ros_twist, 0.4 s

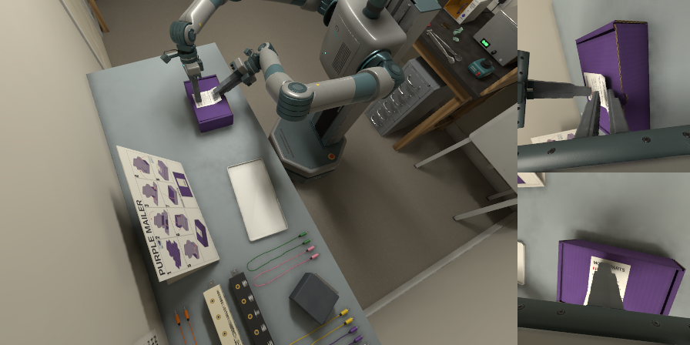R 751 -22 90, 0 34 -94, 3 -94 -34, 0. L 661 -30 94, 82 3 -57, -57 -2 -82, 14. Base. Camera 838 679 960, -23 -32 -92, -93 35 11

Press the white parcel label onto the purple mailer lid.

right_twist: {linear: {x: 0.000, y: 0.000, z: 0.000}, angular: {x: 0.00, y: 0.00, z: 0.00}}
right_gripper: {position: 0.000}
left_twist: {linear: {x: -0.093, y: -0.005, z: 0.019}, angular: {x: -0.01, y: 0.18, z: -0.01}}
left_gripper: {position: 0.014}
cmd_vel: {linear: {x: 0.000, y: 0.000}, angular: {z: 0.000}}
